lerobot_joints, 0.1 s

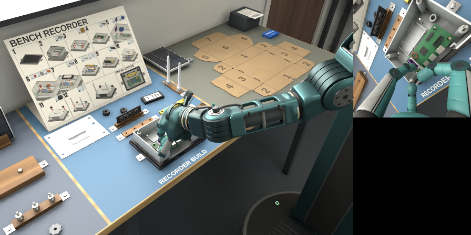R joints 35 21 58 -73 -51 -92, 422 -411 857, 3 -51 -86, -4 86 -51, 10, tips 0 1 152, 17 10 112, -17 10 112. Torso joints 773. Base. Camera 846 68 1486, -54 -54 -65, -71 70 1
{"j1.pos": 35.1, "j2.pos": 21.4, "j3.pos": 57.9, "j4.pos": -73.4, "j5.pos": -50.7, "j6.pos": -91.9, "grip.pos": 7, "thumb_x.pos": 0.0, "thumb_y.pos": 1.1, "thumb_z.pos": 152.0, "index_x.pos": 17.1, "index_y.pos": 9.9, "index_z.pos": 112.2, "middle_x.pos": -17.1, "middle_y.pos": 9.8, "middle_z.pos": 112.3, "t1.pos": 773.0, "forward.pos": 0.0, "left.pos": 0.0, "turn_left.pos": 0.0}

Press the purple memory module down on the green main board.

{"j1.pos": 35.4, "j2.pos": 22.2, "j3.pos": 55.1, "j4.pos": -74.2, "j5.pos": -50.0, "j6.pos": -90.2, "grip.pos": 7, "thumb_x.pos": 0.0, "thumb_y.pos": -1.9, "thumb_z.pos": 154.0, "index_x.pos": 17.3, "index_y.pos": 9.8, "index_z.pos": 112.1, "middle_x.pos": -17.2, "middle_y.pos": 9.8, "middle_z.pos": 113.0, "t1.pos": 772.7, "forward.pos": 0.1, "left.pos": 0.0, "turn_left.pos": 0.0}
